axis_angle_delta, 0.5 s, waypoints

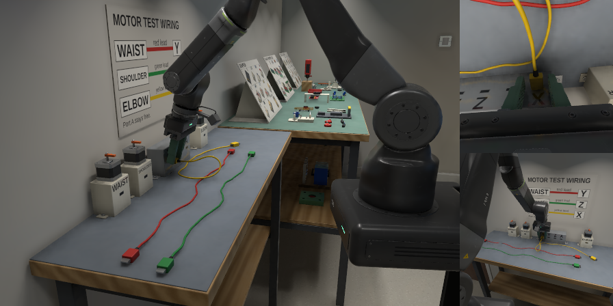R 586 -213 53, 27 -5 -96, 18 98 0, 35. Camera 332 744 362, 10 -95 -29, -99 -10 -1

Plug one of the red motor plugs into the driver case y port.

position: -3.4 -2.9 3.1; rotation: 0.01 0.00 -1.00 14.1
